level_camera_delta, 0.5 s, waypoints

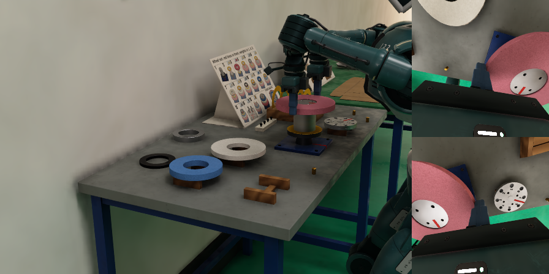R 389 464 1847, 0 100 1, 50 -1 86, 0. L 273 465 1662, -1 100 -1, 47 1 88, 0. Base. Camera 620, -1 31 95, 100 3 0

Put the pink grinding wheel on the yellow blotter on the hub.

R493546488496498503500 L511545512504501498500 B500500500
